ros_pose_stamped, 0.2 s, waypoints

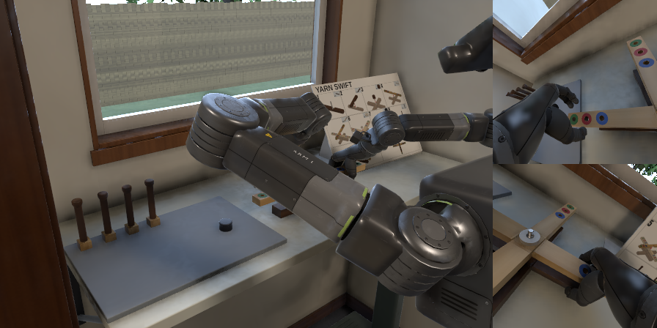R 539 -118 899, -2 18 -98, 99 10 0, 30, tips 15 23 124, 21 68 125, 4 68 125, -12 68 121, -27 65 109. L 521 139 977, 0 0 -100, -87 -49 0, 50, tips 15 -14 124, 23 -80 126, 6 -78 125, -10 -40 66, -21 -39 60. Base. Camera -246 672 1406, 79 -48 -37, -52 -85 -1
right_pose: {position: {x: 0.5388, y: -0.1179, z: 0.8993}, orientation: {x: -0.667, y: -0.740, z: -0.061, w: 0.065}}
right_gripper: {position: 0.0300}
right_thumb: {thumb_x: 0.0151, thumb_y: 0.0233, thumb_z: 0.1242}
right_index: {index_x: 0.0210, index_y: 0.0682, index_z: 0.1253}
right_middle: {middle_x: 0.0045, middle_y: 0.0685, middle_z: 0.1250}
right_ring: {ring_x: -0.0125, ring_y: 0.0683, ring_z: 0.1211}
right_little: {little_x: -0.0273, little_y: 0.0649, little_z: 0.1092}
left_pose: {position: {x: 0.5210, y: 0.1392, z: 0.9767}, orientation: {x: 0.864, y: -0.504, z: 0.001, w: 0.001}}
left_gripper: {position: 0.0499}
left_thumb: {thumb_x: 0.0152, thumb_y: -0.0142, thumb_z: 0.1244}
left_index: {index_x: 0.0234, index_y: -0.0802, index_z: 0.1256}
left_middle: {middle_x: 0.0063, middle_y: -0.0781, middle_z: 0.1251}
left_ring: {ring_x: -0.0100, ring_y: -0.0398, ring_z: 0.0657}
left_little: {little_x: -0.0212, little_y: -0.0391, little_z: 0.0595}
base: {forward: 0.0000, left: 0.0000, turn_left: 0.000}

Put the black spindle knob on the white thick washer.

right_pose: {position: {x: 0.5388, y: -0.1171, z: 0.8995}, orientation: {x: -0.674, y: -0.734, z: -0.058, w: 0.063}}
right_gripper: {position: 0.0152}
right_thumb: {thumb_x: 0.0173, thumb_y: 0.0572, thumb_z: 0.1122}
right_index: {index_x: 0.0200, index_y: 0.0501, index_z: 0.1195}
right_middle: {middle_x: 0.0049, middle_y: 0.0594, middle_z: 0.1214}
right_ring: {ring_x: -0.0121, ring_y: 0.0641, ring_z: 0.1200}
right_little: {little_x: -0.0272, little_y: 0.0651, little_z: 0.1091}
left_pose: {position: {x: 0.5159, y: 0.2413, z: 0.9581}, orientation: {x: 0.868, y: -0.496, z: 0.001, w: 0.000}}
left_gripper: {position: 0.0414}
left_thumb: {thumb_x: 0.0152, thumb_y: -0.0194, thumb_z: 0.1234}
left_index: {index_x: 0.0234, index_y: -0.0731, index_z: 0.1246}
left_middle: {middle_x: 0.0063, middle_y: -0.0742, middle_z: 0.1241}
left_little: {little_x: -0.0208, little_y: -0.0390, little_z: 0.0589}
base: {forward: 0.0002, left: -0.0007, turn_left: 0.000}
